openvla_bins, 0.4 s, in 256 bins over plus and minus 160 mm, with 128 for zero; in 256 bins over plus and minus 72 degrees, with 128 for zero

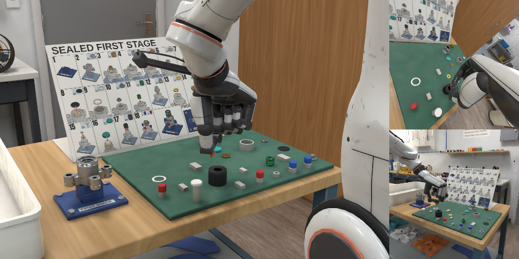R 37 45 866, 0 94 34, 38 -32 87, 0, tips 24 58 155, 27 75 157, 9 64 89, -14 61 80, -31 59 72. Base. Camera 406, 0 -95 -32

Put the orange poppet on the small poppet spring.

57 121 106 128 128 129 0 128 128 128 128 128 128 128 128 128 128 128 128 128 128 128 128 128 128
